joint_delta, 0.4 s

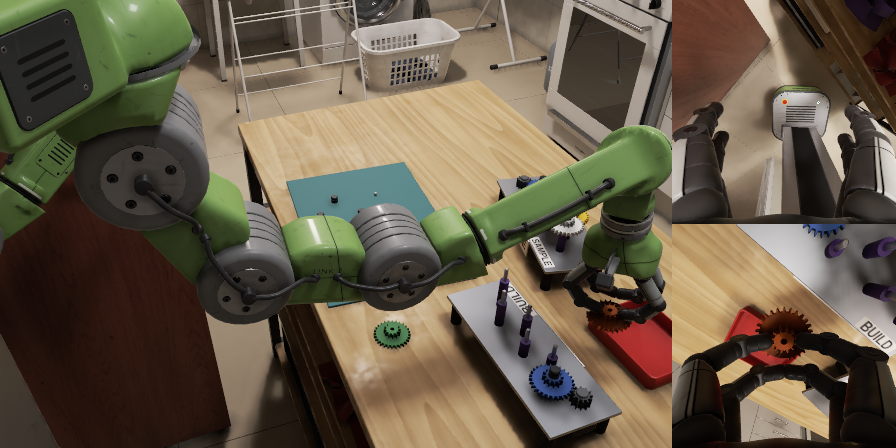R joints 50 25 41 45 133 129 0, 452 -635 112, 9 -11 -99, 11 99 -10, 21, tips 18 -18 131, 18 19 131, -18 6 130, -18 -6 130. L joints -12 -48 84 83 105 165 -153, 363 138 106, 0 0 -100, 0 -100 0, 126, tips 18 74 147, 18 -74 147, -18 -74 147, -18 74 147. Torso joints 747. Base. Camera -285 -589 762, 70 37 -61, 44 -90 -4

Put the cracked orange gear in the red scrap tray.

R494603349495594338762485t500508496i500487494m500489493r500511493 B500500500
